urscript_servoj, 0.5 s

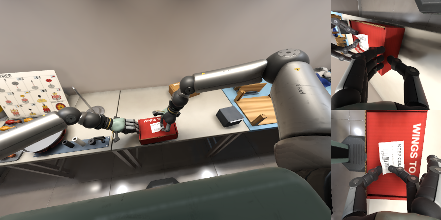R joints 97 34 -115 113 -48 5 159, 454 -43 90, -4 37 -93, 99 14 1, 11, tips 0 -16 144, 23 93 137, 0 13 145, -23 95 136. L joints 60 61 -81 112 -43 10 49, 463 116 81, 5 -71 -70, -5 70 -71, 5, tips 0 12 145, 23 -11 147, 0 -11 147, -23 -11 147. Torso joints 746. Base. Head -9 52. Camera 128 -11 666, 61 -9 -79, -15 -99 0
servoj([1.6944, 0.5876, -2.0070, 1.9637, -0.8338, 0.0846, 2.7797]) # right
rq_move(232) # right
set_thumb([0.000, -0.016, 0.144]) # right
set_index([0.023, 0.093, 0.137]) # right
set_middle([0.000, 0.013, 0.145]) # right
set_ring([-0.023, 0.095, 0.136]) # right
servoj([1.0528, 1.0698, -1.4220, 1.9585, -0.7581, 0.1771, 0.8565]) # left
rq_move(245) # left
set_thumb([0.000, 0.012, 0.145]) # left
set_index([0.023, -0.011, 0.147]) # left
set_middle([0.000, -0.011, 0.147]) # left
set_ring([-0.023, -0.011, 0.147]) # left
set_torso([0.746])
set_base([0.000, 0.000, 0.0000])
set_head([-0.1503, 0.9013])

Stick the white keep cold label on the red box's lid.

servoj([1.6928, 0.5889, -2.0075, 1.9644, -0.8360, 0.0889, 2.7774]) # right
rq_move(151) # right
set_thumb([0.000, -0.032, 0.145]) # right
set_index([0.023, 0.102, 0.129]) # right
set_middle([0.000, 0.034, 0.147]) # right
set_ring([-0.023, 0.103, 0.129]) # right
servoj([1.0488, 1.0630, -1.4295, 1.9519, -0.7610, 0.1591, 0.8524]) # left
rq_move(255) # left
set_thumb([0.000, 0.011, 0.145]) # left
set_index([0.023, -0.002, 0.144]) # left
set_middle([0.000, -0.006, 0.146]) # left
set_ring([-0.023, -0.007, 0.146]) # left
set_base([0.000, 0.000, 0.0002])
set_head([-0.1477, 0.9016])
